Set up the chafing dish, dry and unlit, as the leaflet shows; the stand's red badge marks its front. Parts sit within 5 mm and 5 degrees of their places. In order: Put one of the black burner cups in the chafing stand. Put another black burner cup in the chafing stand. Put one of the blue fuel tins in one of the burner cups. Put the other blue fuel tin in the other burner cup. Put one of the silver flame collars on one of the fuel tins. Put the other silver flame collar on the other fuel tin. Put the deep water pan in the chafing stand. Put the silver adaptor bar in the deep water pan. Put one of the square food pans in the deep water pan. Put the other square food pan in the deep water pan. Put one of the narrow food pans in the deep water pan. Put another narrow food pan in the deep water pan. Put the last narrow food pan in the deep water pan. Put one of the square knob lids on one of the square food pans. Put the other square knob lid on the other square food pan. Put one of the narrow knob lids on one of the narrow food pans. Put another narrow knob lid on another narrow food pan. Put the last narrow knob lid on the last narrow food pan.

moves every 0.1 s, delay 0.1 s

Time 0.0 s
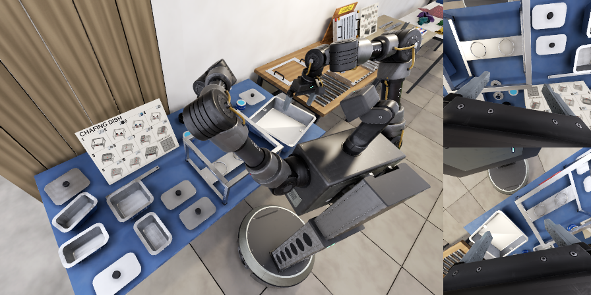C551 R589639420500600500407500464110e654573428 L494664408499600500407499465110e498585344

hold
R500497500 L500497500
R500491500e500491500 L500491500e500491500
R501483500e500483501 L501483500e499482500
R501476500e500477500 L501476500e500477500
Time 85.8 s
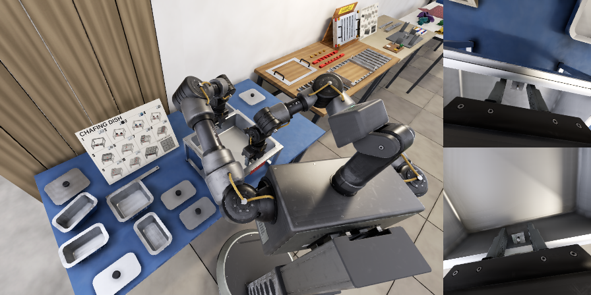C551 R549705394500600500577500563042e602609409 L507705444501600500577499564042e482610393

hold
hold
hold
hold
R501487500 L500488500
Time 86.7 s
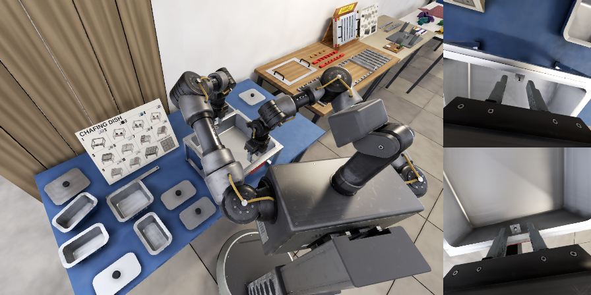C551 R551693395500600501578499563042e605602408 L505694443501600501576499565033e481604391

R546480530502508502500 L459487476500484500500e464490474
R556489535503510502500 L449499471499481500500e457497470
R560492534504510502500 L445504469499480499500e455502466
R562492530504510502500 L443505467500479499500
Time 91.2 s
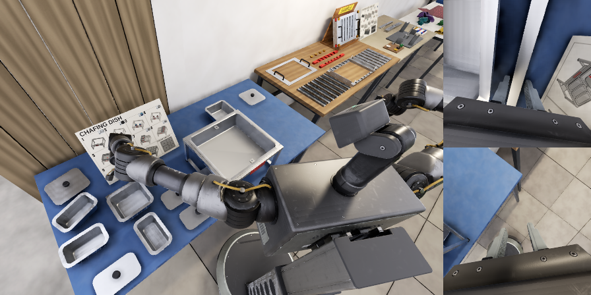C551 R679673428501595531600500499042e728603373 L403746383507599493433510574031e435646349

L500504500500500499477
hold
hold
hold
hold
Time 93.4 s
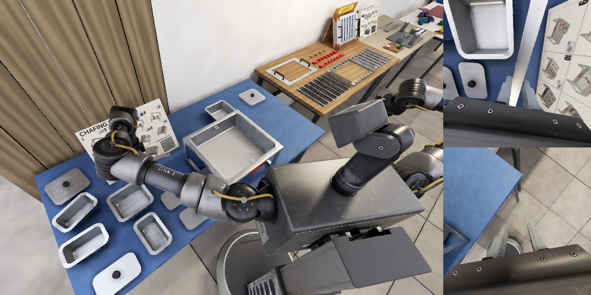C551 R679673428501595531600499498042e728603373 L419710390503600494455507589021e430626339

L549451512499520500500e510459506
L553459512499522499500e514461513
L560473514499525499500e515471519
L565487515499526500500e516481525
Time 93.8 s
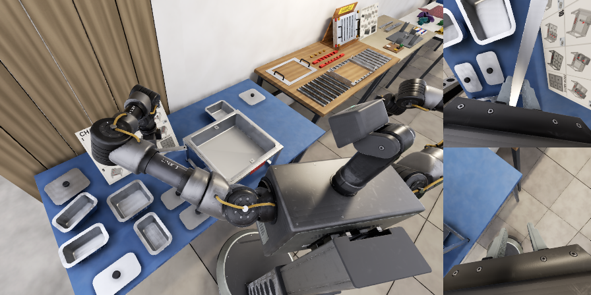C551 R679673428501595531600499498042e728603373 L439692396501600493483507598021e434610341

L569495517499528500500e520486533
L569497518500528499500e524487536
L570498517500528499500e528487538
L570498517500528499500e533487541
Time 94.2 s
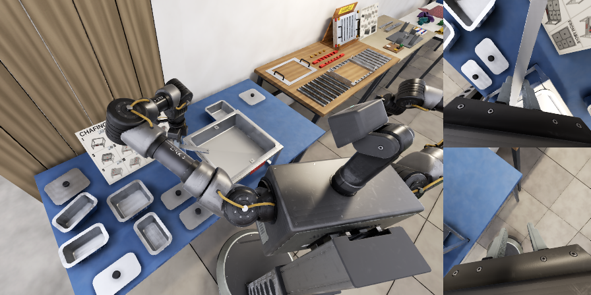C551 R679673428501595531600499498042e728603373 L466689403498600493522507597021e442603353

L569498517499528499500e536489542
L569498517499528499500e541490542
L565499516500527499500e542491538
L559498515500524499500e542492533
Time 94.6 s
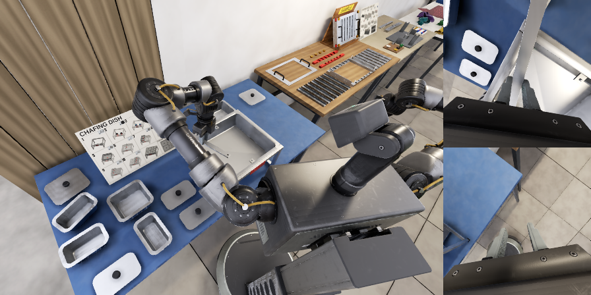C551 R679673428501595531600499498042e728603373 L494689410495600494558508581021e457598370

L546498511500518499500
L530499507500512500500
L515499504501506500500
hold
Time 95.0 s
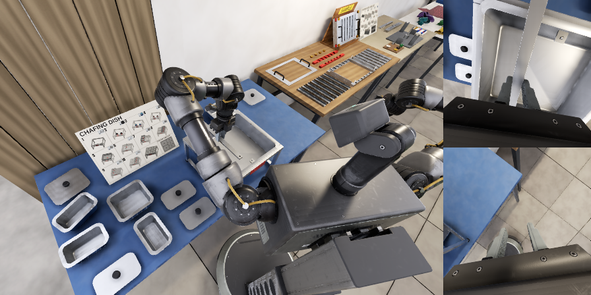C551 R679673428501595531600500498042e728603373 L512688414494600495576508565021e471596381

L499500499500500499500
hold
hold
hold
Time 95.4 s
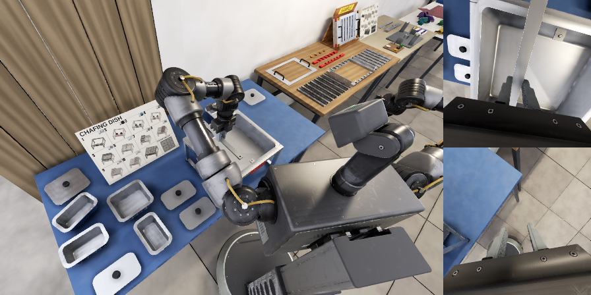C551 R679673428501595531600499499042e728603373 L512688414495600495576507564021e471596382

L510500502
L521501505
L532504507
L536508508500501501500
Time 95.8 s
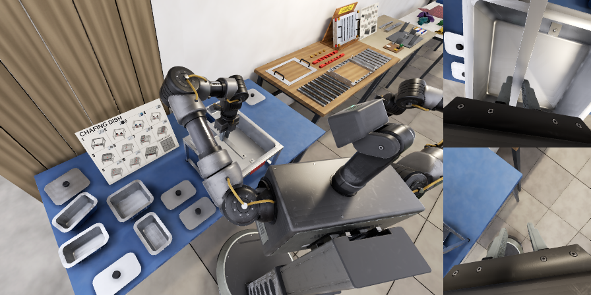C551 R679673428501595531600499498042e728603373 L517689416495600495576507564021e475596384

L530515507
L519519505
L508518502
L501514500
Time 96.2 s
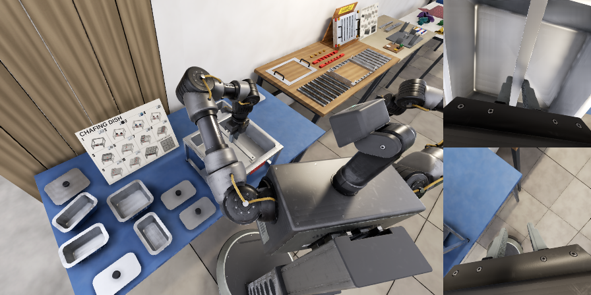C551 R679673428501595531600500498042e728603373 L528695418494600495577508564021e485600391

L499511499e501505502
L500508500
L500505499
hold
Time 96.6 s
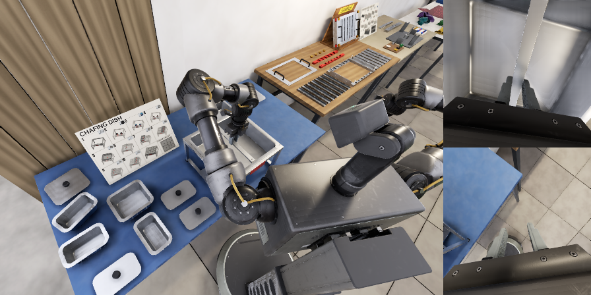C551 R679673428501595531600500499042e728603373 L528698419494600496576507564021e486602392

hold
L500499499
L500494499
hold
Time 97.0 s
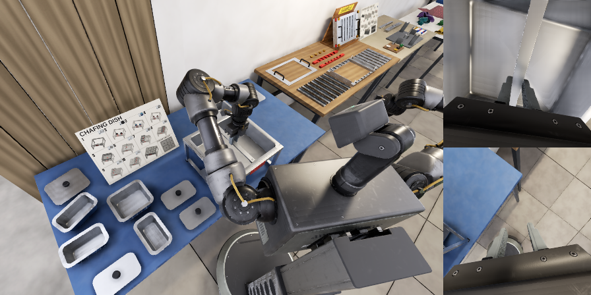C551 R679673428501595531600499498042e728603373 L528698418494600496576507564021e486602392

L500499500
L499505500
L499508500
L499506500
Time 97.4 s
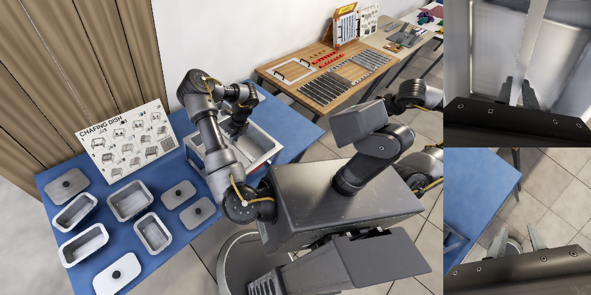C551 R679673428501595531600500498042e728603373 L528698418494600495576508564021e486602392

hold
hold
L500499499
L500493500
L500494500
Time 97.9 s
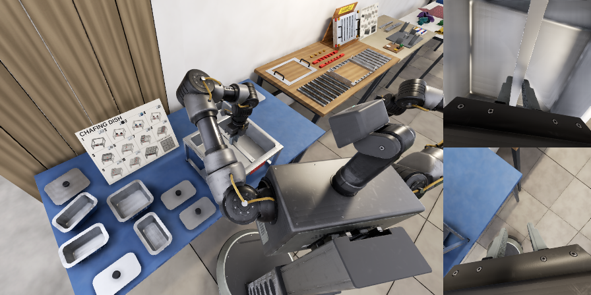C551 R679673428501595531600499498042e728603373 L528698418494600495576508564021e485603392

L500500500
L500506499
L500508500
L500506500
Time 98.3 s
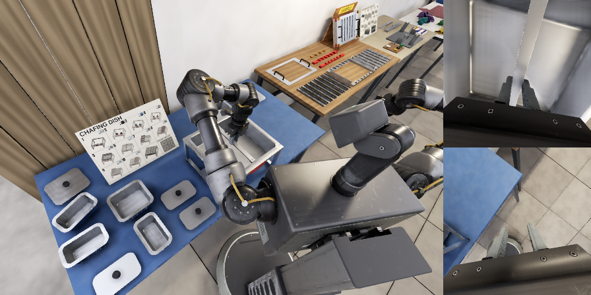C551 R679673428501595531600499498042e728603373 L528698418494600495576508564021e486603392

hold
hold
L500498500
L500493500
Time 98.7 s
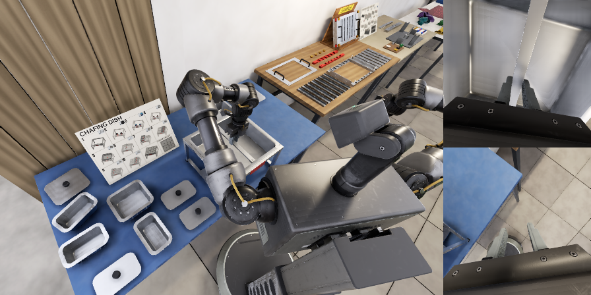C551 R679673428501595531600499499042e728603373 L528698418494600495576507564021e485603392

L499494500
L499500499
L499506498500499500500
L499508499
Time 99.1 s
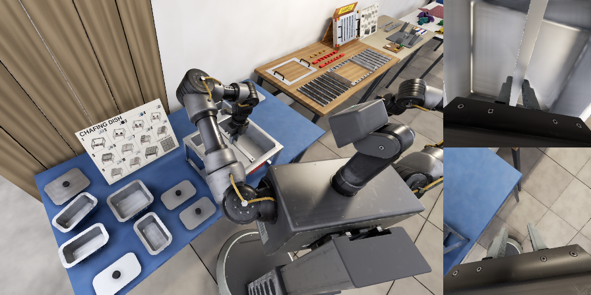C551 R679673428501595531600500498042e728603373 L528698418494600495576508564021e485602392

L499506500
hold
hold
hold
L500498500
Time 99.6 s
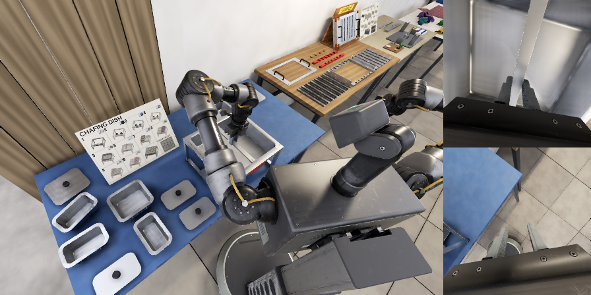C551 R679673428501595531600500498042e728603373 L528698418494600495576507565021e485603392

L500493500500501500500
L501494501
L501500501500501500500
L501506500e504501502
